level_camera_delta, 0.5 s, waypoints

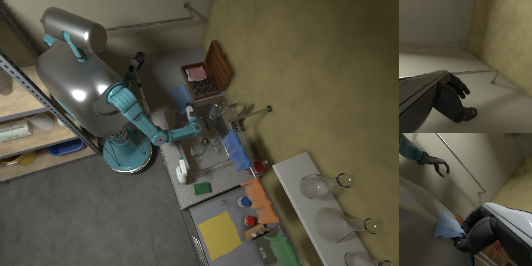R 95 1255 746, -14 71 69, -14 -70 70, 26, tips 15 26 124, 21 67 125, 4 67 125. L -234 1087 1023, 47 11 88, -6 99 -9, 34, tips 15 -22 124, 21 -71 126, 4 -71 126. Base. Camera 1278, 14 91 40, 99 -15 0

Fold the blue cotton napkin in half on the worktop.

R501501496501499500492t500505500i500496500m500494500 L500500500500500500499t500500500i500500500m500501500 B500500500
